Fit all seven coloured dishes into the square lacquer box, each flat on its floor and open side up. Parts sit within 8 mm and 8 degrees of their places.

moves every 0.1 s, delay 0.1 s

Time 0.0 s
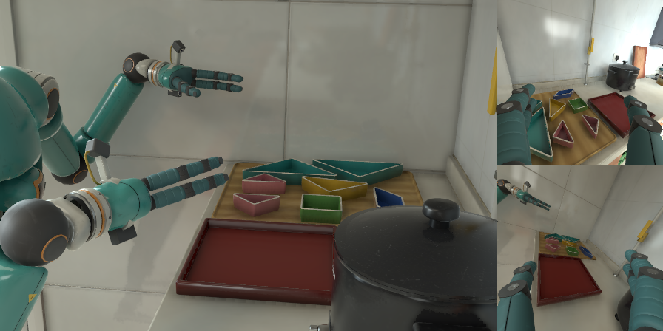C519 R476576454555506583577458452126t500425646i512574647m488574647e403635396 L485572591581507442442497419126t500575645i512426647m488426647e394628621

hold
B500501496
B500502485
B499504469
B499506454
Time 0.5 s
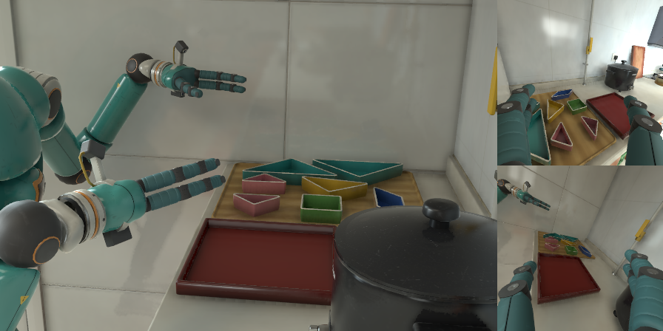C519 R473576450559506581575458449126t500425646i512574647m488574647e398635395 L489572587578508438438497421126t500575645i512426647m488426647e399628621

B499508443
B499510435
B498510429
B498510427
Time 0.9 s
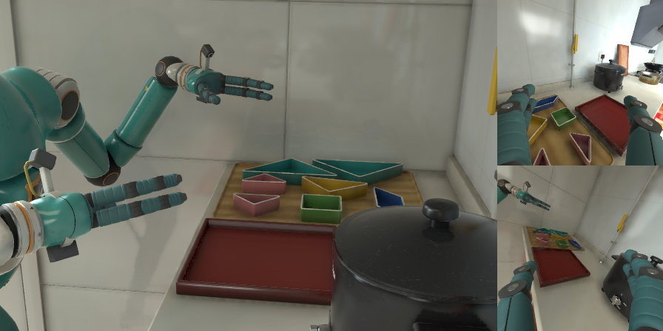C519 R462576436573506568564458436126t500425646i512574647m488574647e377635396 L502572567565507425425497434126t500575645i512426647m488426647e420628617

B498510429
B499510434
B499508443
B499506454
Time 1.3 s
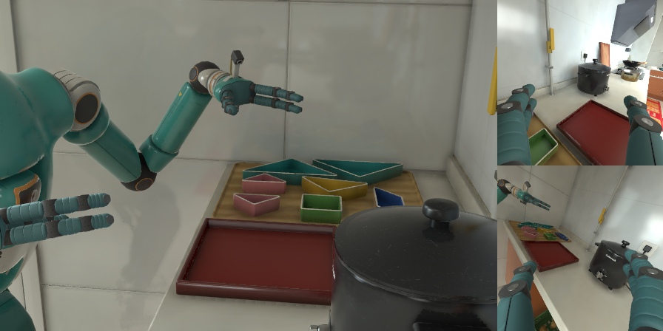C519 R446576423585506552550458424126t500425646i512574647m488574647e356635400 L512572544549507413413497451126t500575645i512426647m488426647e441628609

B499504469
B500502484
hold
hold
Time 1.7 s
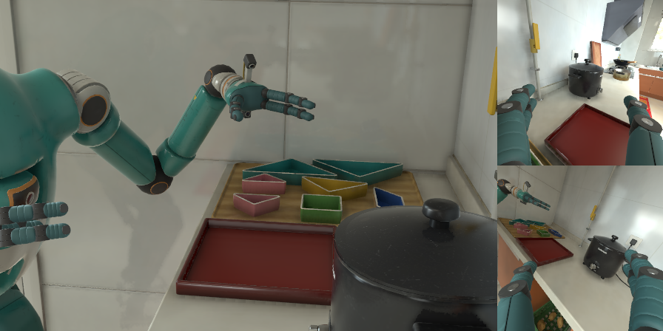C519 R441576420588506547545458421126t500425646i512574647m488574647e349635402 L514572536544507410410497456126t500575645i512426647m488426647e448628606

hold
hold
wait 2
R500499500 L500499500
R500495500e492490495 L500495500e499494502
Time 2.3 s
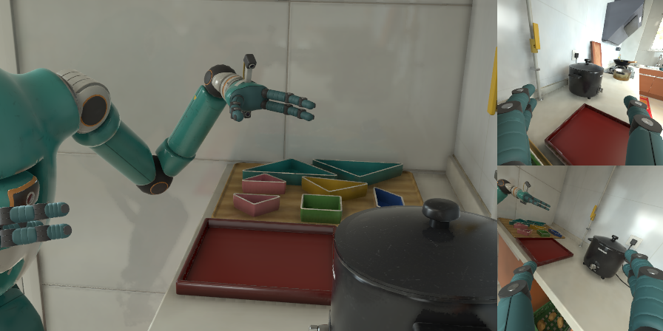C519 R441576420588506547545458421126t500425646i512574647m488574647e350635402 L514572536544507410410497456126t500575645i512426647m488426647e447628606

R499487500e485479491 L499487500e498486504
R499480500499500499500e483470491 L499479500500500499500e497478505
R499474500e485465491 L499474501e498474506
R499471500e487463491 L499471501499500499500e500471505
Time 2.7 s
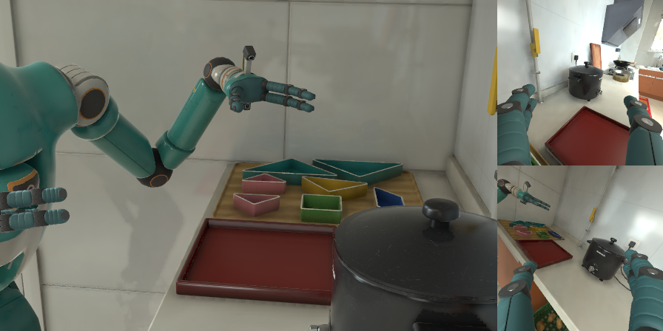C519 R441569420588506547545457422126t500425646i512574647m488574647e344623398 L514565537544507410410498456126t500575645i512426647m488426647e447619608

R500472500e490466494 L499472501e499473504
R500476500500500499500e491470499 L500476500e498475502
R499477501e491471501 L500477500e498475502
R499479500e491472502 L499478501e496476502
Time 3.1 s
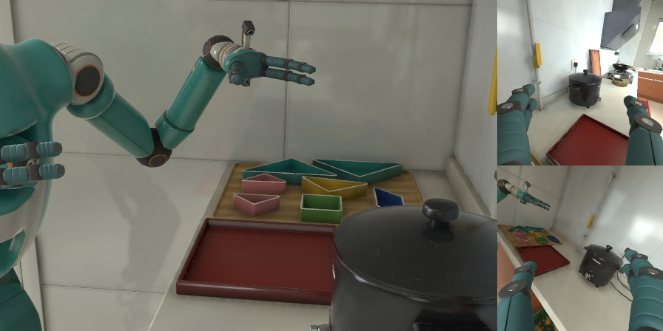C519 R441557420588505547545456422126t500425646i512574647m488574647e340609397 L513553537544505410410498456126t500575645i512426647m488426647e447608609

R499479500e492472503 L499479501e496476502
R500479500e492472503 L500479500500500500500e496476502
R500482500e492472504 L500481500e495476503
R501486500e491474505 L501485500e494477504
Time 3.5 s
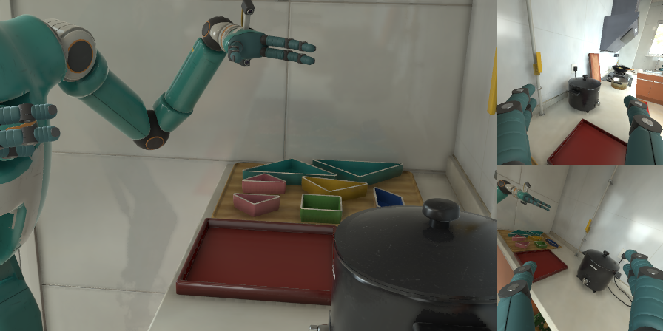C519 R440547420588505548545456422126t500425646i512574647m488574647e336597398 L513544537544505410410498456126t500575645i512426647m488426647e445597610

R501492499500501502500e490478508 L502492499501500501500e492479504
R502500498501501502500e492485506 L502499498502500502500e493485505
R502505498501500502500e494494502 L502504499e496493504
Le499499503
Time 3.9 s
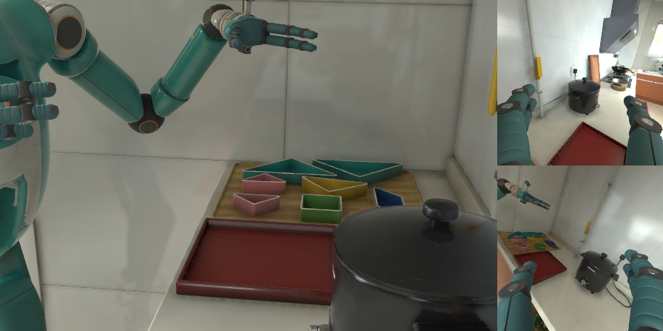C519 R441545420588506547545458421126t500425646i512574647m488574647e333590401 L514541537544507410410497456126t500575645i512426647m488426647e442591612

L500498500
hold
Lt500499500i500501500m500501500
L499501504500498502500t500491500i500509500m500509500
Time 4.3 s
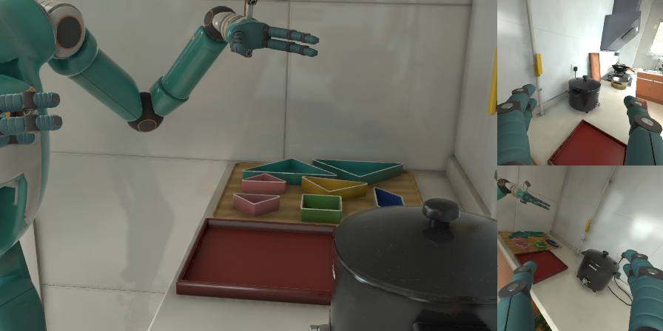C519 R441546420588507547546458421126t500425646i512574647m488574647e333590400 L514542536544508410410497456126t500575645i512426647m488426647e443591612

L499507509500495505500t500488500i500512500m500512500
L499513515500492508500t500489500i500511500m500511500
L499518521500489511500t500492500i500511500m500511500
L499521525501487513500t500493500i500511500m500511500
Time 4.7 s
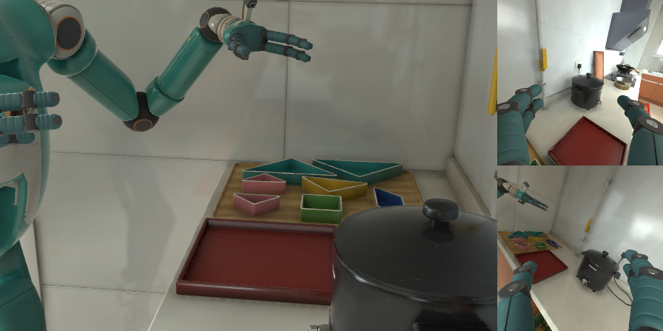C519 R441545420588507547546458421126t500425646i512574647m488574647e333590400 L514546541550512415415489448107t500563646i512438647m488438647e436591616

L499522526501487513500t500494500i500511500m500511500
L499522525501487513500t500494500i500511500m500511500
L499522525501486514500t500494500i500511500m500511500
L500522525501486514500t500493500i500511500m500511500
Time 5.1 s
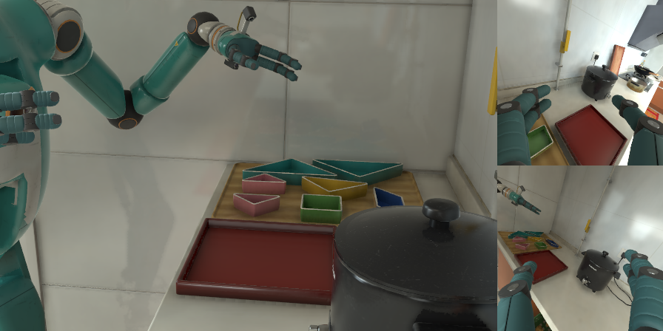C519 R441545420588507547546458421126t500425646i512574647m488574647e333590400 L514556552563525426431475433087t500555646i512451647m488451647e427591621

L500522525501486514500t500492500i500511500m500511500
L500522525501487513500t500491500i500512500m500512500
L500522525501487513500t500491500i500512500m500512500
L500522525501486514500t500491500i500512500m500512500
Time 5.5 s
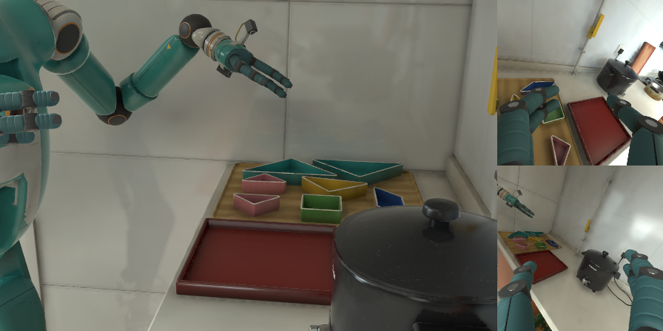C519 R441545420588507547545458421126t500425646i512574647m488574647e333590400 L514566564570540440452464420064t500546646i512465647m488465647e421589624

L500523525501486514500t500491500i500512500m500512500
L500523525501486514500t500489500i500506500m500506500
L500523525501487514500t500488500i500505500m500505500
L501522525501487514500t500487500
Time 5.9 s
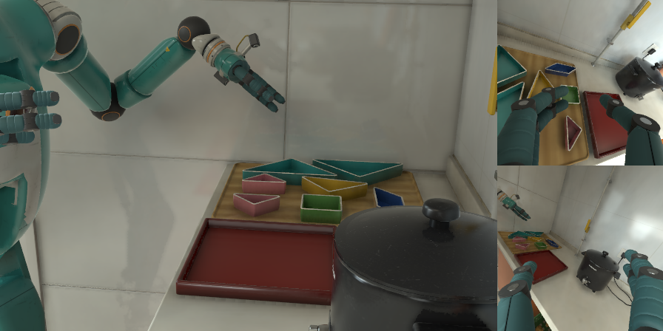C519 R441545420588507547545458421126t500425646i512574647m488574647e333590400 L514577575570556456478458412041t500535646i512476647m488476647e418587626

L501523526501486514500t500496499i500505499m500505499
L501522525501486513500t500487496i500511497m500511497
L501522525501486513500t500495499i500503499m500503499
L501523525501487514500t500489497i500506498m500506498
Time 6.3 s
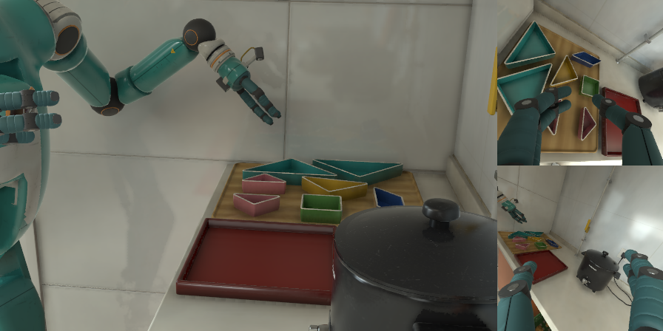C519 R441545420588507547545458421126t500425646i512574647m488574647e333590400 L515587586565570470504458410022t500522644i512483645m488483645e419584628

L501523526501487514500t500502501i500494501m500494501e507495502
L501523526501486514500
L501523525501486514500t500505502
L501523525502486514500
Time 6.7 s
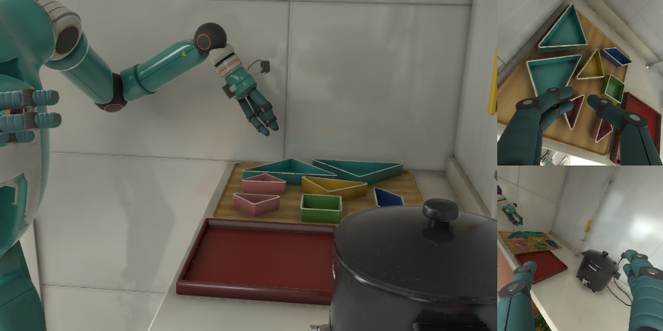C519 R441545420588507547545458421126t500425646i512574647m488574647e333590400 L515597598554583484531463412024t500521645i512480646m488480646e422582629

L501522526502487514500
L502520524501488512500
L501518521501489511500
L501513515501492508500
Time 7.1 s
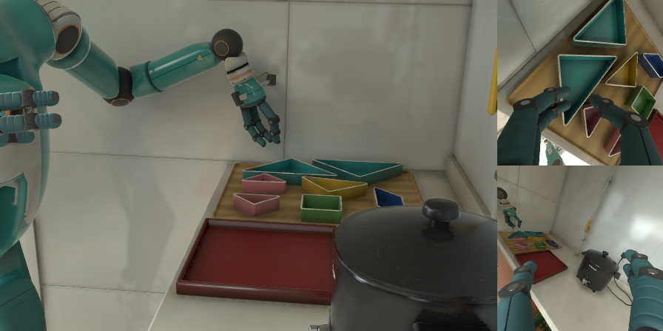C519 R441545420588507547545458421126t500425646i512574647m488574647e333590400 L515607608539592494553473420027t500523645i512478646m488478646e426579630

L501508508500495504500
L500503503
hold
hold
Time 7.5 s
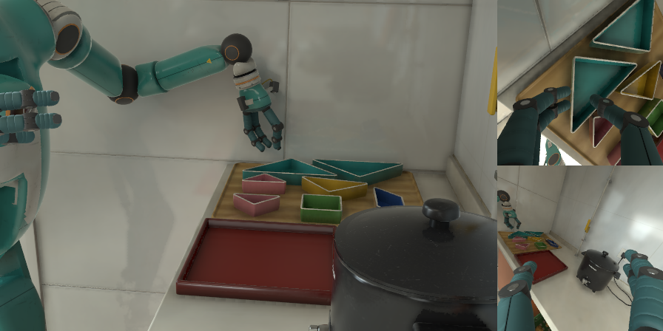C519 R441545420588507547545458421126t500425646i512574647m488574647e333590400 L515610612533594497559476423027t500523645i512478646m488478646e427578630

L500502500500500501500t500499500
L499510501500500502500t500495500i500504500m500504500
L498519501499501502500e498507496
L497522501499501502500t500495500e496510495
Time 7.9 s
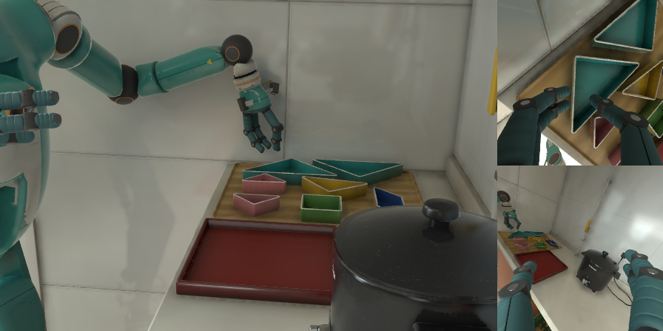C519 R441545420588507547545458421126t500425646i512574647m488574647e333590400 L515613612532595497560477423023t500520645i512480646m488480646e427580629

L498521500t500495500i500504500m500504500
L499519500t500495500i500504500m500504500
L500517500t500495500
L500510500t500495500i500504500m500504500
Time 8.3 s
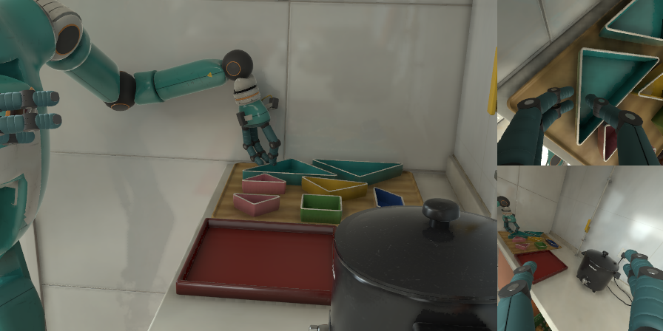C519 R441545420588507547545458421126t500425646i512574647m488574647e333590400 L514621612530595496559478423013t500515645i512484646m488484646e425583628

Lt500495500i500504500m500504500
L500500500t500495500i500504500m500504500
Lt500501500i500504500m500504500
Lt500502500i500504500m500504500
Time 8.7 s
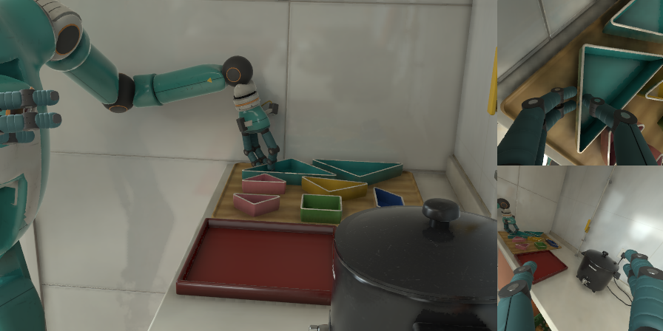C519 R441545420588507547545458421126t500425646i512574647m488574647e333590400 L514623612530595496559478423004t500510646i512489646m488488646e425583627

Li500504500m500499500
Li500504500
L500498500i500504500
L500489500t500494498i500503499m500504499
L500478500t500482491i500512494m500514495
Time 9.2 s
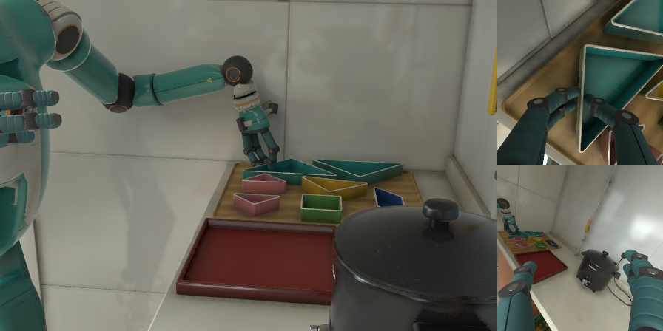C519 R441545420588507547545458421126t500425646i512574647m488574647e333590400 L514621612530595496559478423004t500512646i512492647m488488646e425582628

L500469499t500473484i500520489m500522490
L500465497t500475484i500520489m500521489e509489504
L501469484t500480487m500517491
L502477470500499500500
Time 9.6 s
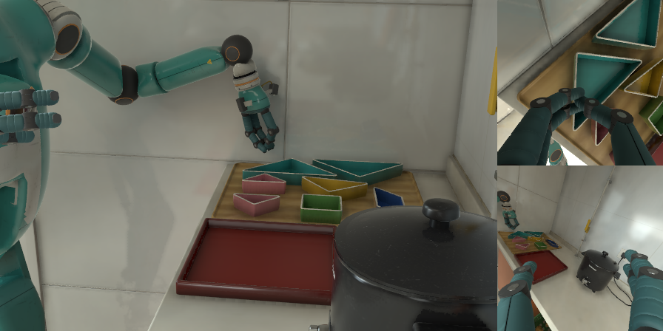C519 R441545420588506547545458422126t500425646i512574647m488574647e333590400 L514608609531595496559477423000t500500640i512499644m488498643e429578629

L502488457500496500500
L503496450500492500500e523493495
L503500450500487500500t500482488e526491494
L503501452499483500500t500484490i500515492m500514493e529486494
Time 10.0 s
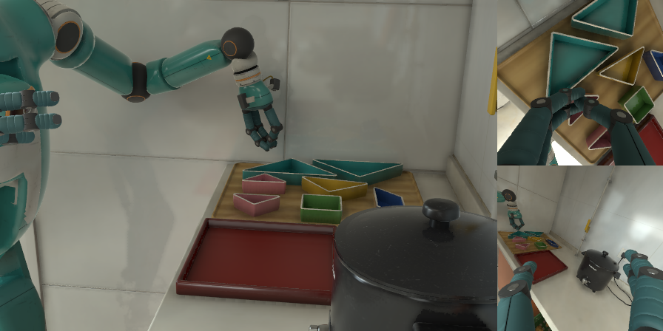C519 R441545420588507547545458421126t500425646i512574647m488574647e333590400 L515605590531595500568478430000t500500640i512499644m488498643e439575627

L503501454499482500500t500489494i500510495m500509496e533480493
L502501455500482501500t500495497i500505498m500504498e537478489
L502501455499481501500t500501500i500501500m500500501e539477485
R500500500 L503500456499481500500t500506502i500496502m500496502e540477481
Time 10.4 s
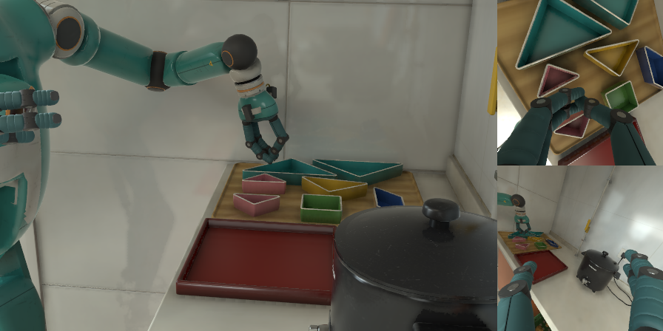C519 R441545420588507547545458421126t500425646i512574647m488574647e333590400 L516605570529595509584479450000t500502641i512498645m488497644e454566622

L502501472499488500500t500506502i500496502m500496502e526485485
L500501489499495500500m500496501
L499500499
Lt500495498i500504498m500504498
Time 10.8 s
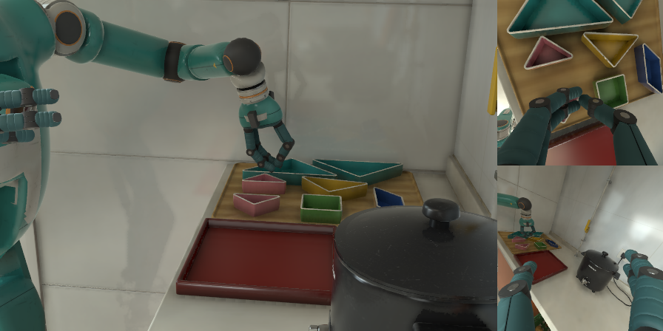C519 R441545420588507547545458421126t500425646i512574647m488574647e333590400 L516605562528595512589479460000t500507643i512494646m488493646e461563618

Lt500484492i500513493m500513494
Lt500502502i500500501m500501501
R500500500 Lt500503503m500500502
L501500502500502500500m500499502
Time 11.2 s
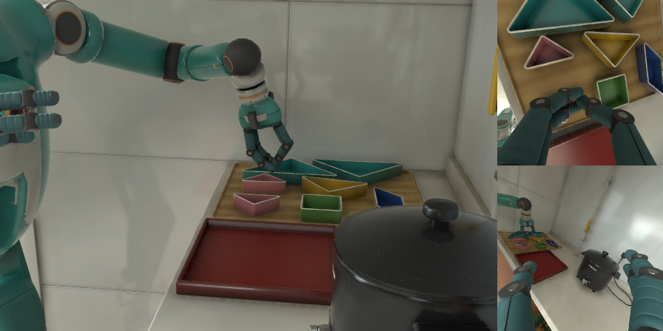C519 R441545420588507547545458421126t500425646i512574647m488574647e333590400 L516605562528595512589479460000t500505644i512495646m488495646e461563618

L503499504499504500500t500502501i500501500e496506501
L505499507499506501500t500489494i500511494m500510495e493512501
L506500511499509501500t500478486i500520489m500519490e490515501
L508499516498511500500t500474483i500523487m500522487e486516503
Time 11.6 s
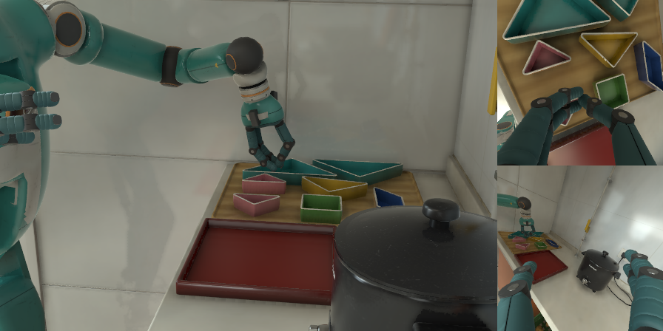C519 R441545420588506547545458421126t500425646i512574647m488574647e333590400 L518605565528596508585479453000t500503643i512498645m488498645e458567618

L507500522498512500500t500482489i500516492m500515492e482519504
L506501529499512500500t500490494i500509495m500509495e480520504
L505502536499513500500t500497498i500504498m500503498e478520504
L502504541500512499500t500503500i500499500m500498500e475520505
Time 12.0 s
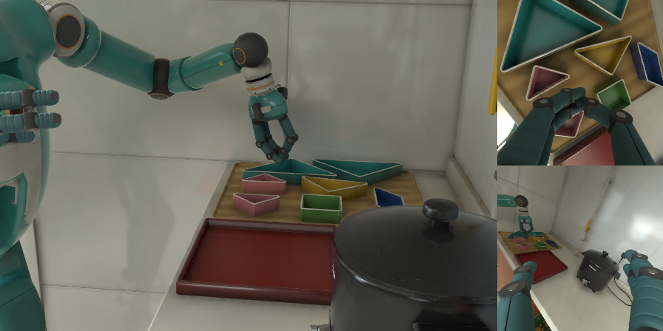C519 R441545420588507547545458421126t500425646i512574647m488574647e333590400 L521605577528596499576477439000t500502642i512500645m488499645e449575620

L498505545501511499500t500505501i500497501m500496501e473518505
L494506548501510499500t500504501i500497501e473516504
L492506548502509499500e473514504
L489508546502508499500t500503501e475512504
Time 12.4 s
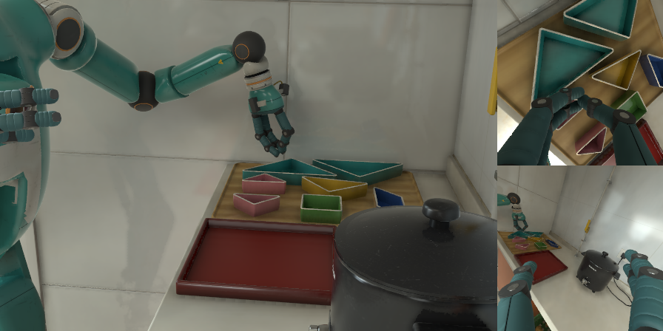C519 R441545420588507547545458421126t500425646i512574647m488574647e333590400 L519608597529595495565476428000t500505642i512498645m488496645e438582622

L489506540502506499500e479509503
L489505532502505499500m500500501e483507502
L492502522502503499500t500495498i500504498m500505498e488505501
L495502512t500483491i500513493m500514493
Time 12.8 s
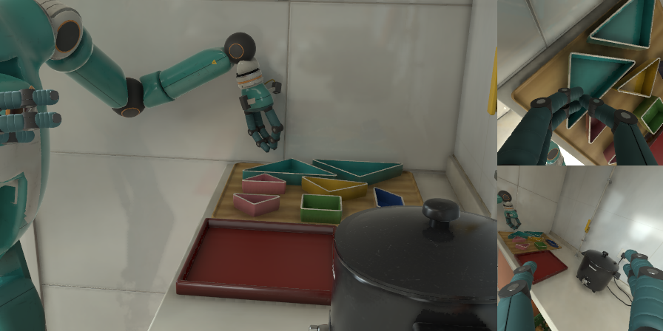C519 R441545420588507547545458421126t500425646i512574647m488574647e333590400 L515610611531595495559477423000t500507643i512497646m488496646e430585624

Lt500474484i500521488m500521488
Lt500480488i500517491m500517491
Lt500488493i500511494m500511494
Lt500496498i500505498m500505498
L500502500t500498499i500503499m500502499
